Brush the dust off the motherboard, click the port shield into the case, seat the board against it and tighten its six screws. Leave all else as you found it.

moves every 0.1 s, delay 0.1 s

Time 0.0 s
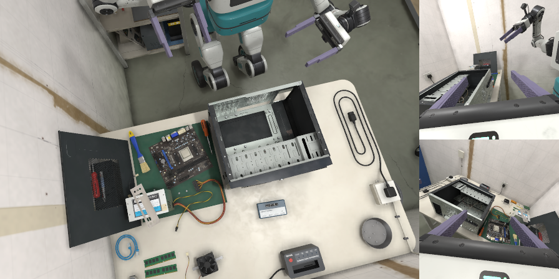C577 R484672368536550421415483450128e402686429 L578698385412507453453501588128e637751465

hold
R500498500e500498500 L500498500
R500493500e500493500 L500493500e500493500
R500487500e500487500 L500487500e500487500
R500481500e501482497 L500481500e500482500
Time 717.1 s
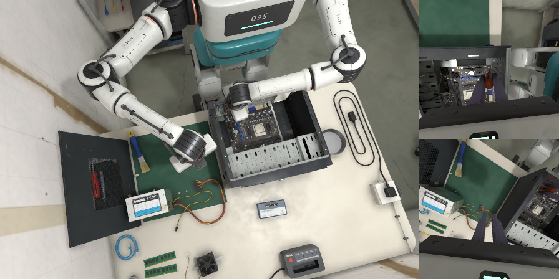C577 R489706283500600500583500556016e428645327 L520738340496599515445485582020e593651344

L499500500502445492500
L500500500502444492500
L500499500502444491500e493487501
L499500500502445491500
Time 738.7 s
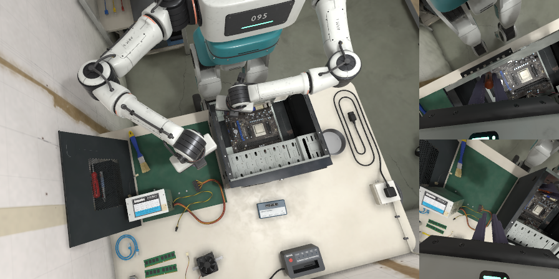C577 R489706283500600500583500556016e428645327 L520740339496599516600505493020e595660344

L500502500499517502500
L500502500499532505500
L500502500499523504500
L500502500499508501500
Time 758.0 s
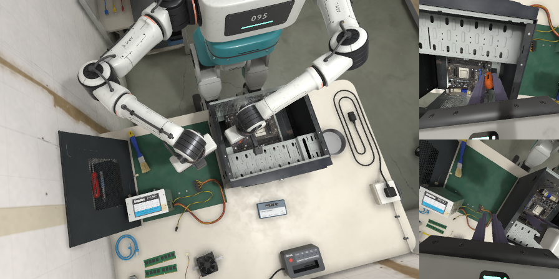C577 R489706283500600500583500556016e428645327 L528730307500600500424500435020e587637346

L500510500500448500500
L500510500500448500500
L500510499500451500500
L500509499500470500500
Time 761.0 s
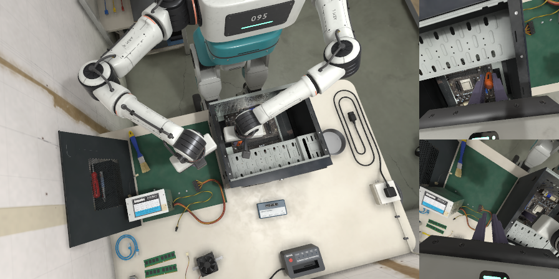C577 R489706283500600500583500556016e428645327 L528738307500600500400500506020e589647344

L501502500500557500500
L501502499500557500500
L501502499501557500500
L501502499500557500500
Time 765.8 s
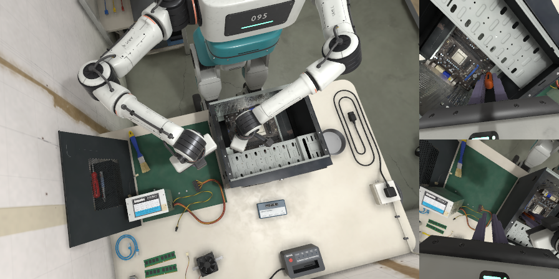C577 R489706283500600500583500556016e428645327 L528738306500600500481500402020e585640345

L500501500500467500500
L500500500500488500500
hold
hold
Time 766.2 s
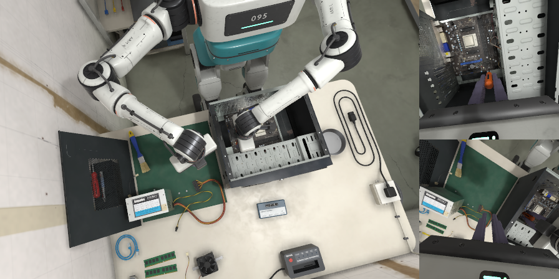C577 R489706283500600500583500556016e428645327 L528738306500600500522500402020e584639345

L500502500500525500500
L500503500500549500500
L500502500500557500500
L500502500500558500500
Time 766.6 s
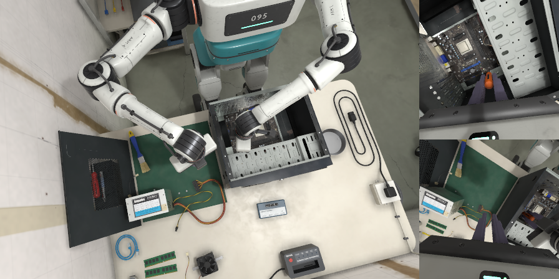C577 R489706283500600500583500556016e428645327 L528739306500600500475500403020e586642345

L500502500500558500500
L500502501500558500500
L501502501500558500500
L501502500500557500500
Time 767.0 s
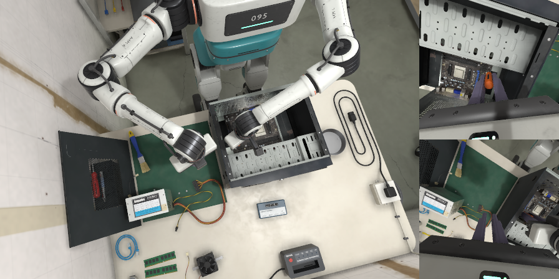C577 R489706283500600500583500556016e428645327 L528739307500600500409500457020e588646344

L501502500500557500500
L501502500500558500500
L501502500500558500500
L501502500500558500500
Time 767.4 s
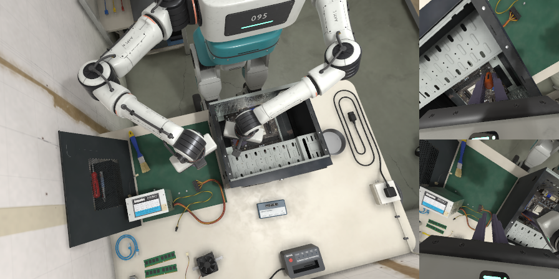C577 R489706283500600500583500556016e428645327 L528739307500600500409500542020e590649344

L501502500500558500500
L500502499500558500500
L500502499500557500500
L500502499500557500500
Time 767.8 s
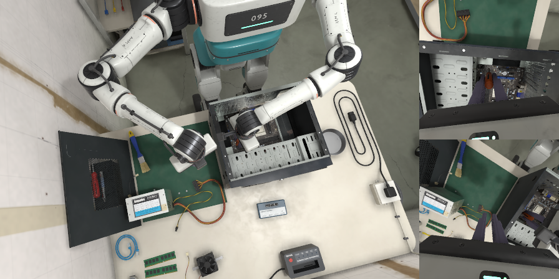C577 R489706283500600500583500556016e428645327 L528739306500600500475500597020e591652343

L500502500500558500500e500502500
L500502500500558500500
L500502500500558500500
L500502500500558500500
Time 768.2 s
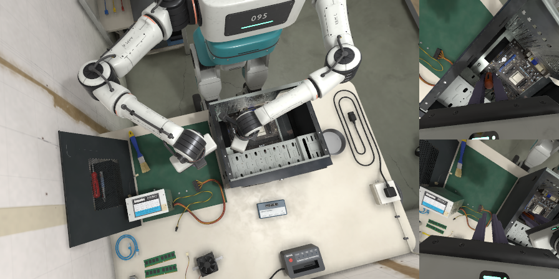C577 R489706283500600500583500556016e428645327 L528739306500600500558500581020e591653343

L500502500500558500500
L499502500500558500500
L499502500500558500500
L499502500500557500500
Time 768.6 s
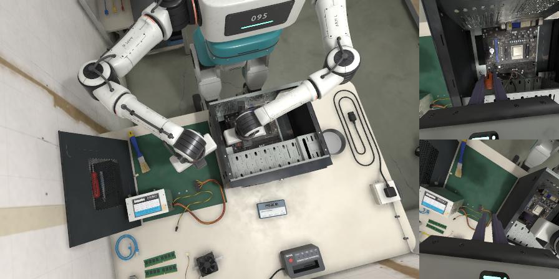C577 R489706283500600500583500556016e428645327 L528739306500600500600500507020e591655343

L500502500500557500500
L500502500500554500500
L500502500500534500500
hold
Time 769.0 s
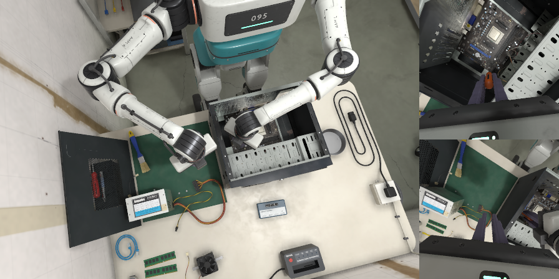C577 R489706283500600500583500556016e428645327 L528739306500600500574500433020e591656343

hold
L500502500500500500500
hold
hold
L500499500500499500500
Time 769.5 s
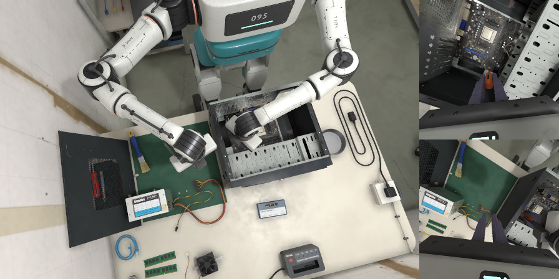C577 R489706283500600500583500556016e428645327 L528739306500600500571500430020e591656343

L500497500500494500500
L500497500500474500500
L500499500500453500500
L500500500500444500500e498493500
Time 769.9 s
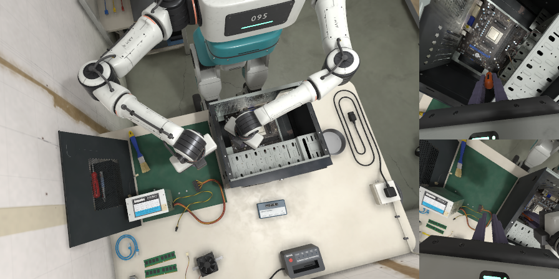C577 R489706283500600500583500556016e428645327 L528738306500600500592500461020e592656343

L500500500500443500500
L500499501500442500500
L500499500500442500500
L500500500500443500500
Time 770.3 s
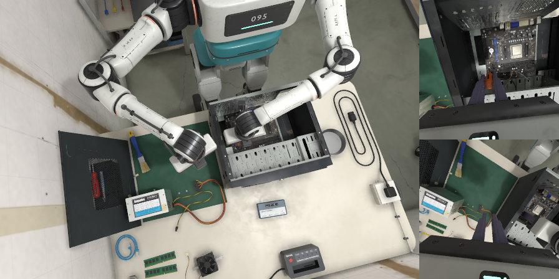C577 R489706283500600500583500556016e428645327 L528738306500600500589500546020e591653343

L500500501500443500500
L500500501500442500500
L501500500500442500500
L500500500500443500500
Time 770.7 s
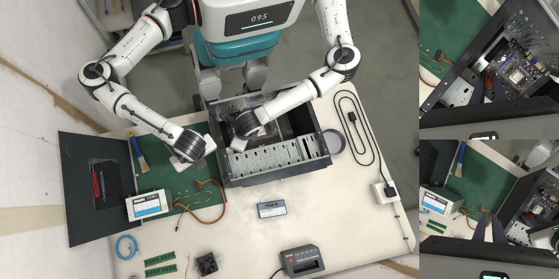C577 R489706283500600500583500556016e428645327 L528738306500600500521500598020e591652343

L499500500499443500500
L500500500499442500500
L500500501500442500500
L500500500500442500500e497491501
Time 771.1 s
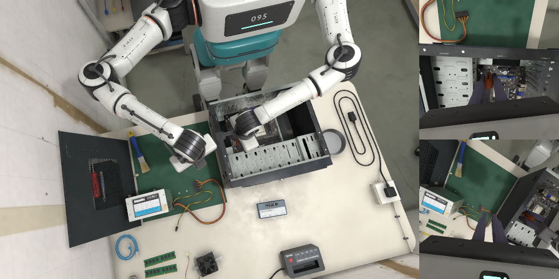C577 R489706283500600500583500556016e428645327 L528738307500600500439500579020e590650344

L500499500500443500500
L500499500500443500500
L500500500500442500500
L500500500500442500500
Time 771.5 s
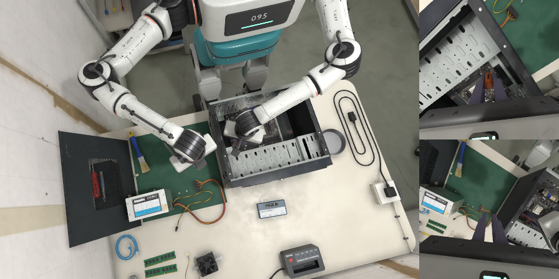C577 R489706283500600500583500556016e428645327 L528738307500600500400500503020e589646344

L500500500500443500500
L499500500500443500500
L499499500500442500500
L500500500500442500500
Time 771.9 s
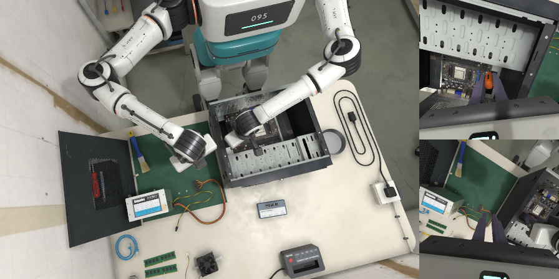C577 R489706283500600500583500556016e428645327 L528738306500600500442500418020e587643344

L500500500500443500500e492489502
L500500499500443500500
L500501499500446500500
L501501500500467500500
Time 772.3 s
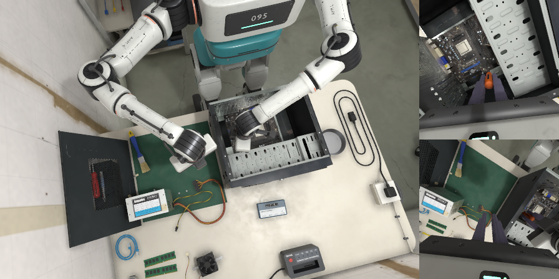C577 R489706283500600500583500556016e428645327 L528738306500600500513500401020e584639345

L500500500500489500500
hold
hold
L500502501500524500500
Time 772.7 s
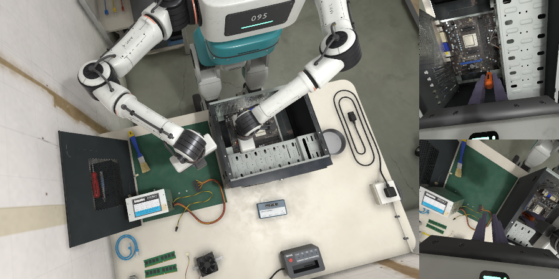C577 R489706283500600500583500556016e428645327 L528738306500600500522500403020e584639345

L500503501500549500500
L501502500500557500500
L501502500500557500500
L500502500500558500500
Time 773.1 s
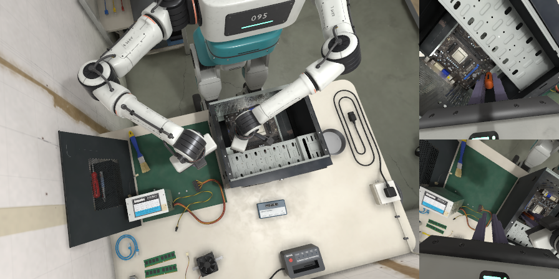C577 R489706283500600500583500556016e428645327 L528739306500600500446500416020e587643344

L500502500500558500500
L500502500500558500500
L501502500500558500500
L501502500500558500500
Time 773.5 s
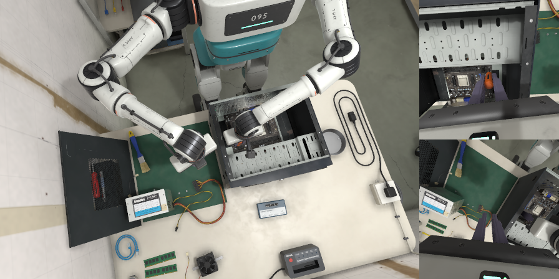C577 R489706283500600500583500556016e428645327 L528739307500600500401500488020e588646344

L501502500500558500500
L500502500500558500500
L500502500500558500500
L501502500500557500500
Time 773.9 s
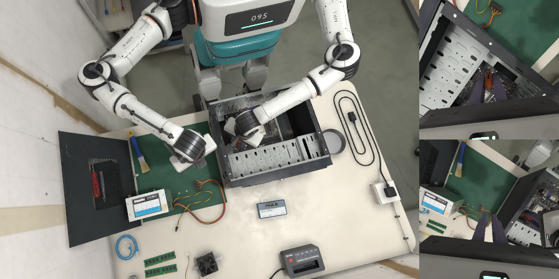C577 R489706283500600500583500556016e428645327 L528739307500600500427500569020e590649344

L501502500500557501500
L500502499500558500500
L500502499500558500500
L500502499500558500500
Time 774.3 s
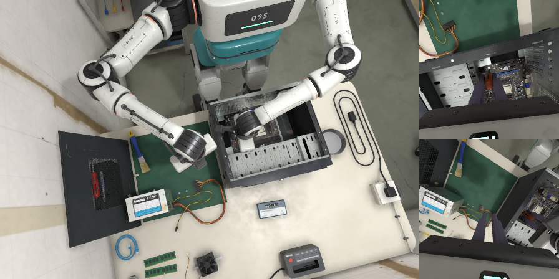C577 R489706283500600500583500556016e428645327 L528739306500600500506500600020e591652343

L500502500500558500500e501503500
L500502500500558500500
L499502500500558500500
L499502500500558500500
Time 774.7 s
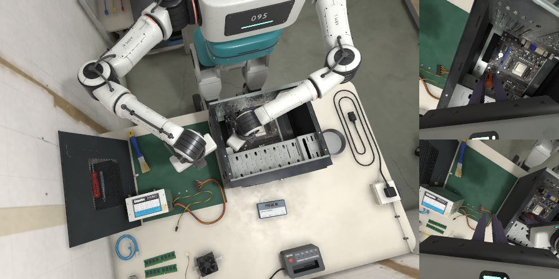C577 R489706283500600500583500556016e428645327 L528739306500600500581500559020e591654343

L500502500500558500500
L500502500500558500500
L500502500500557500500
L500502500500557500500
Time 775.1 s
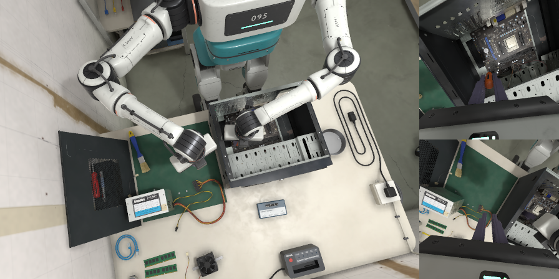C577 R489706283500600500583500556016e428645327 L528739306500600500597500476020e592655343

L500502500500554500500
L500502500500534500500
L500502500500512500500
hold
